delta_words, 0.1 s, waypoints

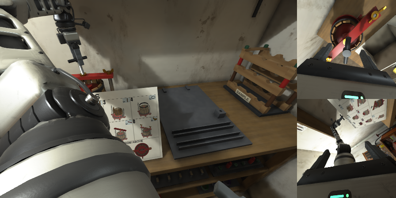R 76 251 34, -73 -11 68, -41 86 -30, 110. L -333 213 579, -1 100 0, 62 0 -79, 88. Base. Head 57 38. Camera 524, 0 61 79, 100 0 0

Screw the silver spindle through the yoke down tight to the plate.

R right 0 tipaway 0 L right 1 up 1 near 1 close 40 B500500500 E497499
